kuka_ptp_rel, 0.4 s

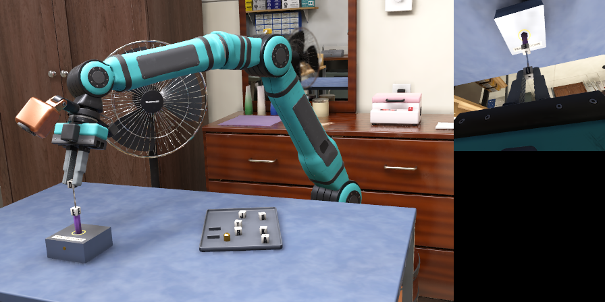R joints 52 27 69 13 61 -31, 688 -719 167, 40 -18 -90, 42 91 0, 15. Base. Camera 1814 -417 470, -97 3 -22, 4 100 -5

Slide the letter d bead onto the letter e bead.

PTP_REL {A1 -0.02, A2 0.25, A3 3.27, A4 0.51, A5 -3.43, A6 -0.96}
GRIP(0.0)
